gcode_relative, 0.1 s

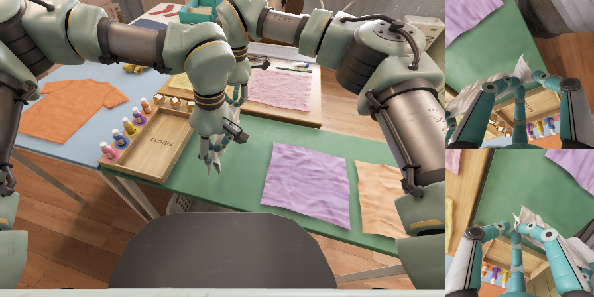R 593 -32 167, 3 -1 -100, -95 30 -3, 13, tips 0 -26 147, 10 0 145, -5 -5 146. L 407 25 167, 0 0 -100, -95 30 0, 18, tips 0 34 147, 8 -3 146, -8 -4 146. Base. Head 0 52. Camera 102 0 554, 62 0 -79, 0 -100 0

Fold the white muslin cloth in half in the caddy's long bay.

T1 G91 G1 X0.0 Y0.0 Z0.0 A0.0 B0.0 C0.0 S15.4
T2 G91 G1 X-0.1 Y0.1 Z0.6 A0.0 B0.0 C0.0 S3.4
